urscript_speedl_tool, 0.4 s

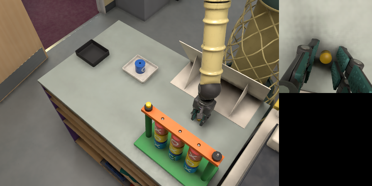R 246 1025 574, 0 100 0, -75 0 66, 34. Camera 1045, -3 82 57, 100 3 0

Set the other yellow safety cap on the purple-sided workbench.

speedl(in_tool([-0.001, -0.001, -0.008, 0.00, -0.01, 0.00]), a=5)
rq_move(178)
